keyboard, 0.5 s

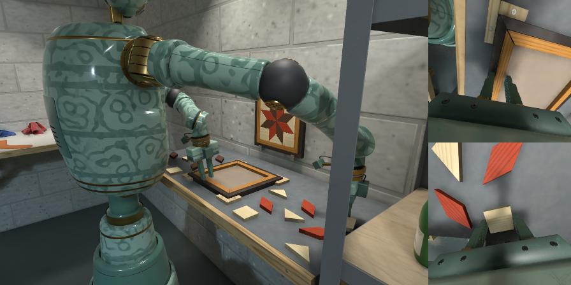R 339 393 640, 0 100 0, 58 0 81, 54. L -34 378 923, 13 99 1, 81 -11 58, 23. Base. Camera 1275, -1 26 96, 100 2 0

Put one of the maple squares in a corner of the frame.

R> a21 r37 w16 e2 x3 L> a10 r21 w30 j1 z40
